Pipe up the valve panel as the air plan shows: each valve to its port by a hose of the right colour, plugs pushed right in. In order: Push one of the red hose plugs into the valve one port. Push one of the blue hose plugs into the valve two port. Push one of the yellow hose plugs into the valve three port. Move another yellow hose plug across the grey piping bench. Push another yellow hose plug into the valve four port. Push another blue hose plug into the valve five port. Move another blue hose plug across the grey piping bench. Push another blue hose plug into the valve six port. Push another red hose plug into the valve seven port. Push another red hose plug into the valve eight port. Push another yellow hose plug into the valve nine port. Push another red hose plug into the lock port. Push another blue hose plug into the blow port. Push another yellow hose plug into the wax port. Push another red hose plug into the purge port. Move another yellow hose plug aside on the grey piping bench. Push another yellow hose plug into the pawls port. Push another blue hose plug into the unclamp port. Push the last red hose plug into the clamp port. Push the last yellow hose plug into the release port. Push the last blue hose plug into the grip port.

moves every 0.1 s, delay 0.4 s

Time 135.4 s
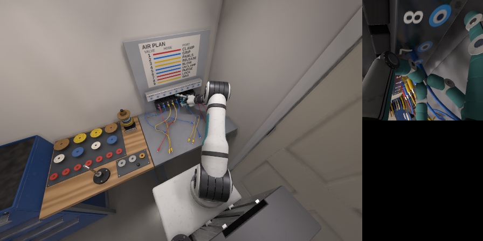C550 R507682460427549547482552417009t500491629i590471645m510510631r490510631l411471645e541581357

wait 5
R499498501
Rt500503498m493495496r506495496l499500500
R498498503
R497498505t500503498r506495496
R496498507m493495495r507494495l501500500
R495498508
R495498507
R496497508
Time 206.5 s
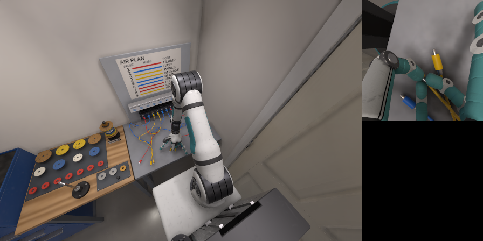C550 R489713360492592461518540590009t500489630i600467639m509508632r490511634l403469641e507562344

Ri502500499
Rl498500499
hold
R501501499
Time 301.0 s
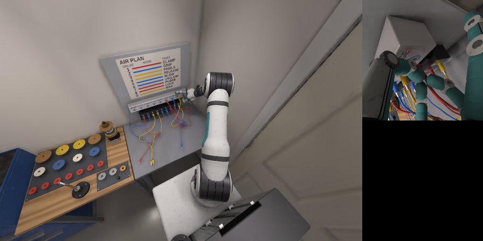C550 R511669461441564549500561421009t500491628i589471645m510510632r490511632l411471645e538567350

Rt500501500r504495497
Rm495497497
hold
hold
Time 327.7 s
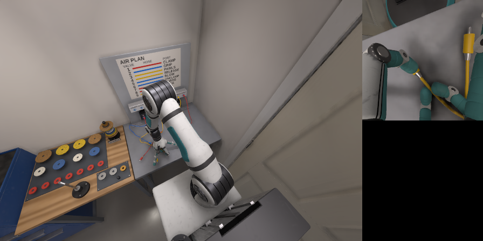C550 R471716352526592471439539569035t500476633i611464631m509524628r489524630l388463629e483567335

R502492500m502498502r498496501
R501487499500502500500
R499482498500506500500
R493483495501516501500r499498500
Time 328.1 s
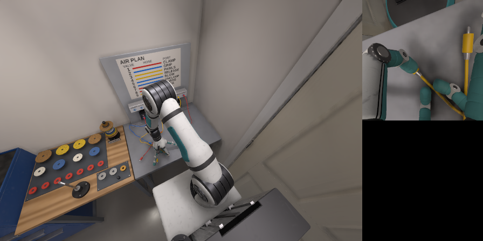C550 R471715352526592471439539569035t500475633i611464631m513521631r488524632l388463629e483567335

R486488492501527501500r500499500
R483491491500533500500
R483491491498533500500
R485492491498525501500
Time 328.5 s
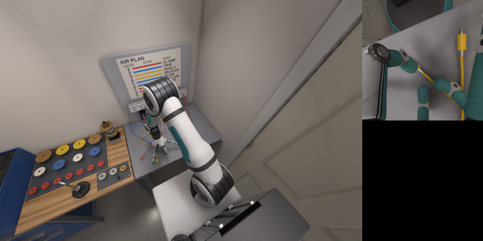C550 R469709351522592468448538576034t500475633i611464631m515520632r486520633l388463629e486561332

R489493493499515501500
R494496496500507500500
hold
hold
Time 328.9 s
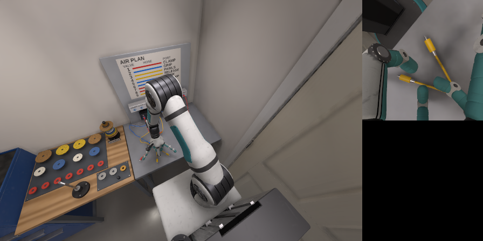C550 R461705347505592461487539591033t500475633i611464631m515520633r486520633l388463629e488559331

hold
R501503495499499500500
R501508490499498500500
R500513486500497501500
R499515484500497501500
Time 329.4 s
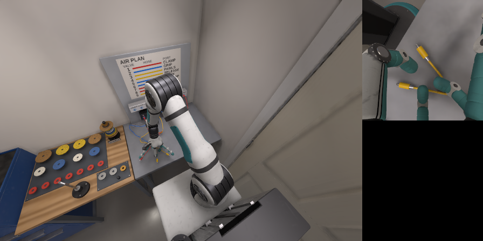C550 R459704346503592461493539592033t500475633i611464631m515520633r486520633l388463629e488558330

R499514486500498501500
R500513489500498500500
R501511494
R501509498
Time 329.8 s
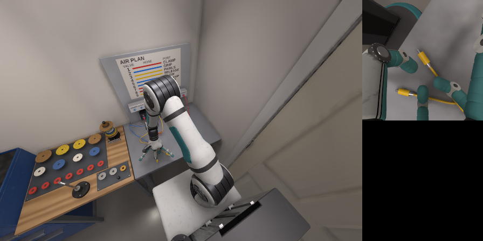C550 R459709341504592460490540591033t500475633i611464631m515520633r486520633l388463629e485561331

R501506500
R501503500
hold
R501501499
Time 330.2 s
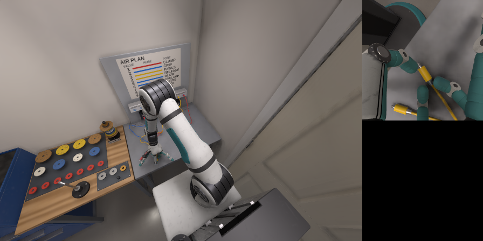C550 R458715337505591460488540591033t500475633i611464631m515520633r486520633l388463629e482565332

hold
hold
Rt500504500m498498501r502498501
Rt500507500m496495501r504495501
Rt500510500m494493500r506493500
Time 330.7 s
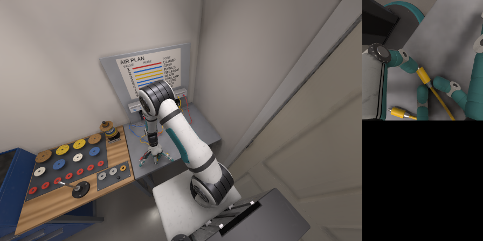C550 R458716338505592461488540591032t500475633i611464631m514519632r486519632l388463629e482565332

Rm495494500r504496500
Rt500502498i500500499m498498498r502498498l501501501
R502499499t500500497i497501502r502499497l505502505
Ri495502504m499500497l506502505
Rt500503499i496501503m497497498r503497498l506502505
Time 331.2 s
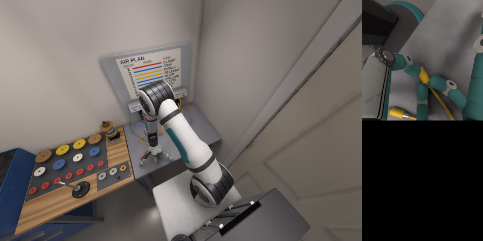C550 R458716338505592461488540591016t500485633i611464631m510513633r490513633l388463629e482565332

Ri498501502r503497499l506502505
Rl506502505
R501500500i501500499l506502504
hold
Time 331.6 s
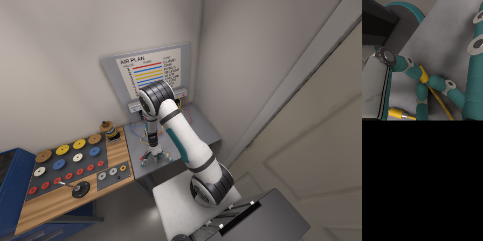C550 R458716337505592460488540591015t500486630i603467638m510512631r490512631l394466635e482565332

Rl503501502
Rl504501503
R501498499i503499498l504501503
R501495499l502500501
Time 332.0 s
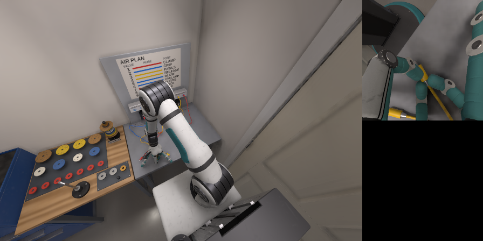C550 R458717338505592460488540591012t500488630i600468640m510511632r490511632l400468640e482566332

R502491500l499500499
R502489500
R501487500l501500500
R501484500
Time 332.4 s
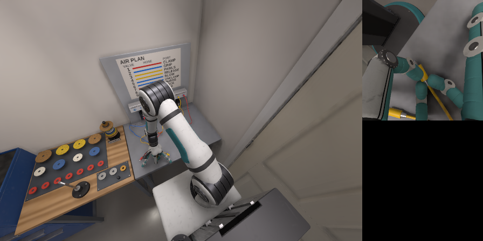C550 R458716337505592460488540591012t500488630i600468640m510511632r490511632l404469642e482565332

R501482499l503501501
R501481499l502501501
R501485500
hold
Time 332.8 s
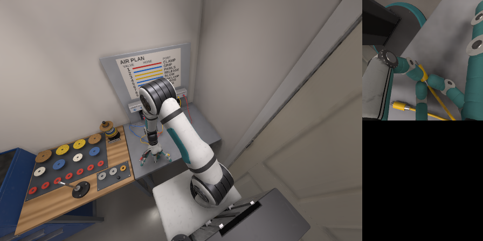C550 R458710338505592460488540591012t500488630i602467639m510511632r490511632l404469642e484561329

hold
hold
hold
R506498502
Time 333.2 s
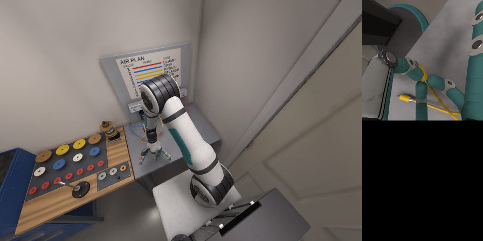C550 R458704338505592460488540591012t500488630i602467639m510511632r490511632l406470643e486557327

R512498506500499500500
R521499511501495501500
R527500516502491501500
R531501519502485500500
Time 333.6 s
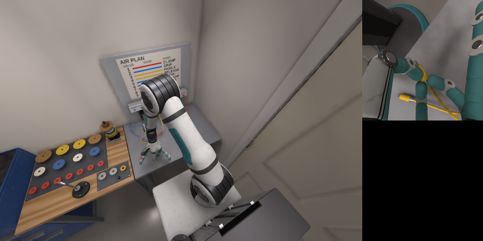C550 R459704338505592460488540591012t500488630i602467639m510511632r490511632l406470643e487557327

R533502519502479500500
R533504519502477500500
R533505519501477500500
R531507518500481499500
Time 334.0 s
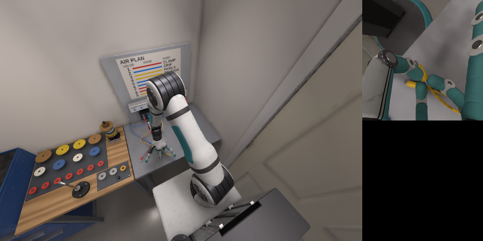C550 R470705345510592463475538589012t500488630i602467639m510511632r490511632l406470643e491556330

R527508516500485499500
R520511512499489499500
R514513508499493498500
R508513504
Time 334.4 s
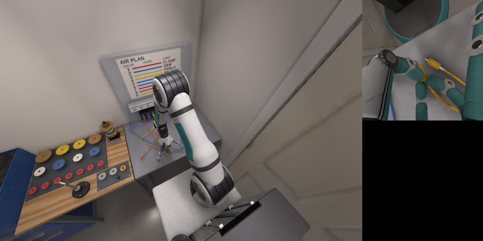C550 R484707353520593469447538576012t500488630i602467639m510511632r490511632l406470643e495558334

R503511501500498500500
R501508499
R501505499
hold
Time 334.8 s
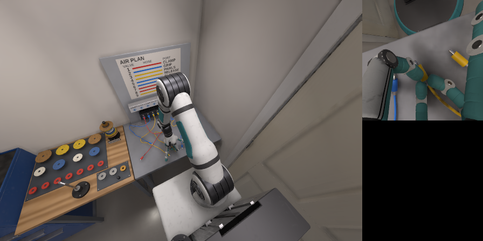C550 R491712357525592470440540569012t500488630i602467639m510511632r490511632l406470643e495561338

hold
hold
Rt500499501i501499499m498500499r502500499l499499499
Rt500494502i504498497m500503500r500504500l491497495
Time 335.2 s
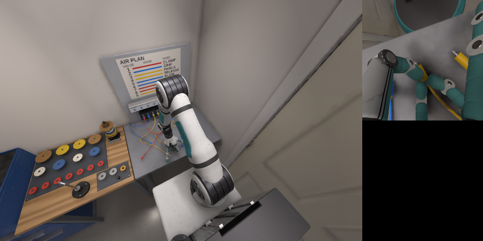C550 R491716357526592470439540568012t500488630i602467639m510511632r490510632l406470643e494564340

Rt500490502m503507500r497508500l484495490
Rt500489502i510497491m504508501r496508501l485495489
Rm504507501r496507501l490497492
Rm502504501r498503501l494498495
Rm501501500r499501500
Ri505498495
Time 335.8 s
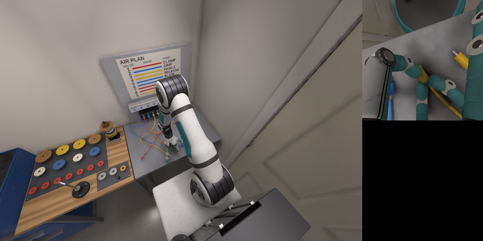C550 R491716357526592470439540568023t500480632i604466637m512515632r489515632l395466636e494564340

hold
Ri505498495
R501498500
R501497500
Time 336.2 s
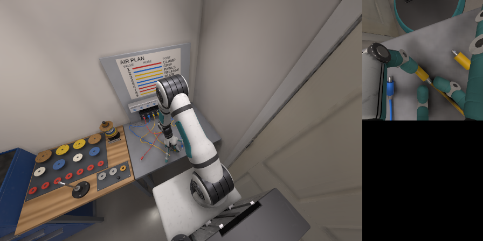C550 R491716357526592470439540568033t500475633i608465634m515520633r486520633l388463630e494564340

R502495500i502500498
R502493499
R500488499
R499483499i506498495
R491483499500497500500
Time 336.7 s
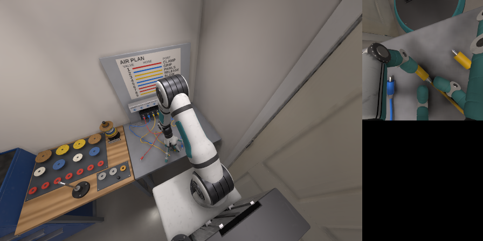C550 R491715357526592470439540568033t500475633i609464633m515520633r486520633l388464630e495564340

R477487498500492500500
R467490497500489499500
R464492497499488499500
R469494497499490500500i502499498
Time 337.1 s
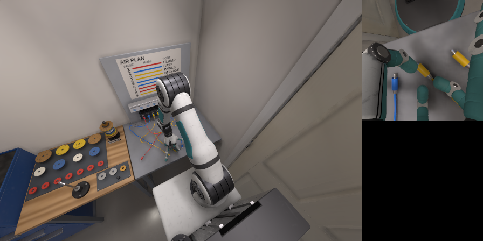C550 R490709357526592470438539568033t500475633i608465633m515520633r486520633l388464630e495559336

R479495498500494501500
R490497499
R497498500500499501500
hold
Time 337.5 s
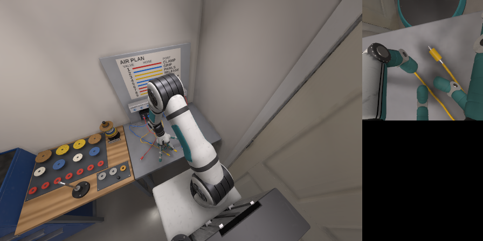C550 R476705356531591474428541557033t500475633i611464631m515520633r486520633l388464630e487560331

hold
hold
R505504496
R509509492500499499500
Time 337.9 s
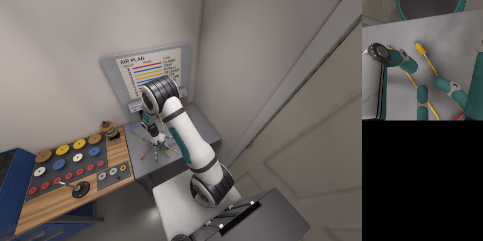C550 R471704356532592476426540554033t500475633i613463629m515520633r486520633l388464630e486560330

R512512488
R514515485501498501500
R514514486501498501500
R510512490501498500500
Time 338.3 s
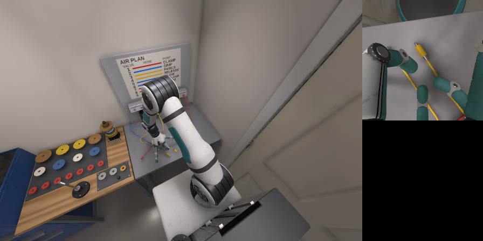C550 R473706354533591476426540553033t500475633i613463629m515520633r486520633l388464630e485561330

R506511495
R503510498
R502507500
R501503500
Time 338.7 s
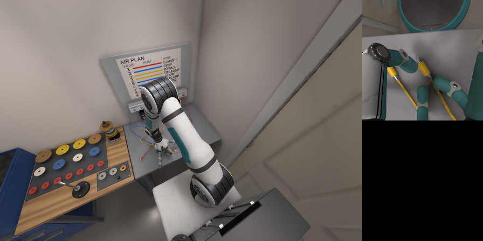C550 R477713349533592478424540552033t500475633i613463629m515520633r486520633l388464630e484562331

Rm499501500
R502501499
hold
Rm499502501r500502501
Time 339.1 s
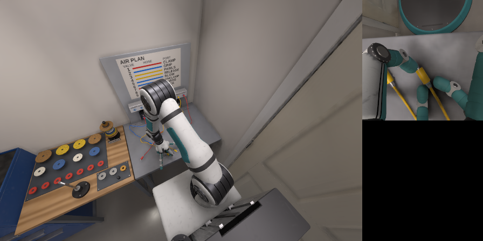C550 R478716349533592478424539551032t500475633i613463629m515519632r486519632l388464630e483564332

Rt500502500m498500501r501500501
Rt500505500m497497501r503497501
Rt500509500m495494500r505494500
R502501499t500510500m493492500r507492500
Rt500501499i499500500m498499499r502499499
Rt500501498i497501503m498499498r502499498l502501502
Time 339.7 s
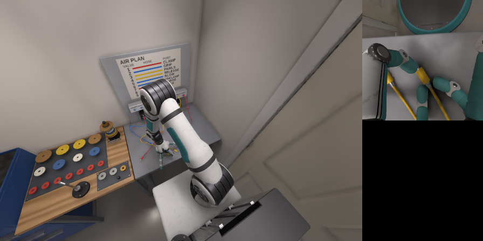C550 R478716349532592479424539552029t500477633i613463629m514518633r486518633l388464630e483564332

Rt500500498i494502505l505502504
Rt500503499i495502505m497498499r503498499l507502506
R501500500i495502504l506502505
R501501500i494502505r502498499l503501502
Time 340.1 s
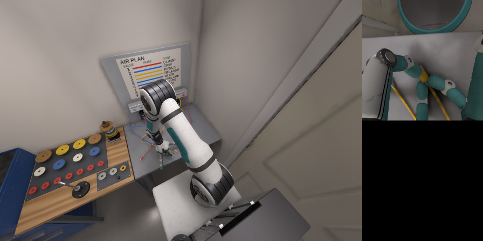C550 R478716349533592478424539552017t500483632i610464631m510513632r490513632l388464630e483565332

Ri494502504
Ri496501503
R502500499l498499498
R502497499i498501501
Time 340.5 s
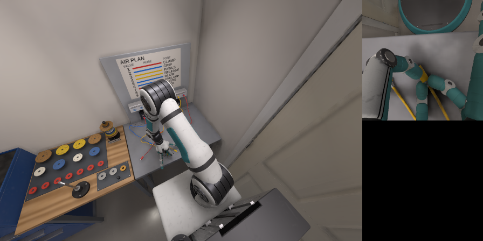C550 R478717349533592478424539551014t500486631i604466637m510511632r490512632l398467638e483565333

R502494499i499500500
R501491499i499500500l496499497
R501488500i497501502
R501485500i496502503
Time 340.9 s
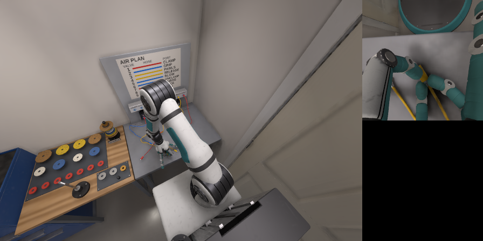C550 R478716349533592478424539551013t500486631i600467640m510511632r490511632l402468641e483565332

R501482500
R501481500i499500501
R501483499
R502489499i501499499
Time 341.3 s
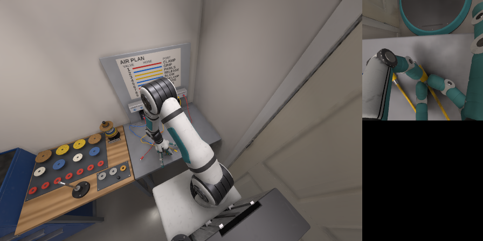C550 R478711349533592478424539551013t500486631i597469642m510511632r490511632l402468641e485561330

R501496500i503499498
Ri502500498
Ri500500499
Ri499500500
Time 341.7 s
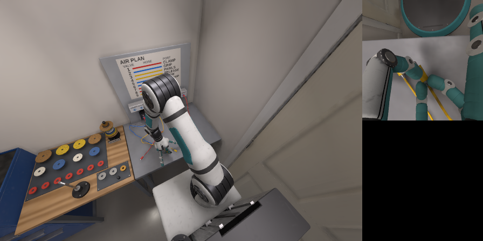C550 R478705349533592478424539551013t500486631i596469642m510511632r490511632l402468641e487556327

R501498500t500501499i496501502m497499498r503499498
R500493500501497501500i495502503m497498497r504498497l497499498
R498487502502493502500t500502498i494502503
R496478504504486502500t500502499m496497497r504497497l498499498
R495470506505480502500
